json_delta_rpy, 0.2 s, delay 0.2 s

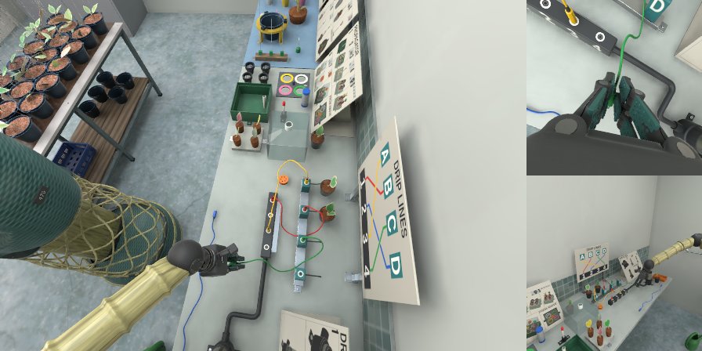R 845 -150 108, 37 5 -93, 17 -99 1, 11. Base. Camera 990 -211 913, -9 43 -90, 99 8 -6

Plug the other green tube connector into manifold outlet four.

{"arm": {"position": {"x": 10.9, "y": 12.6, "z": 9.6}, "rotation": {"roll": 1.3, "pitch": -11.0, "yaw": -2.3}, "grip": 0.00}}
